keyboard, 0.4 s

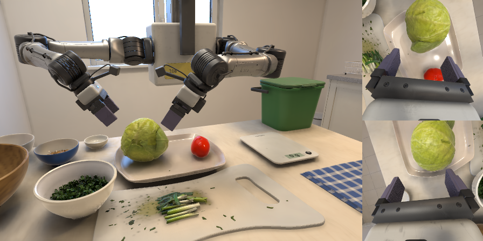R -217 197 663, 56 82 12, 20 0 -98, 94. L -25 197 620, -56 82 12, 21 0 98, 94. Camera 1214, -1 31 95, 100 2 0

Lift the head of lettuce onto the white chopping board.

R> d2 f8 e4 L> a2 f9 w2
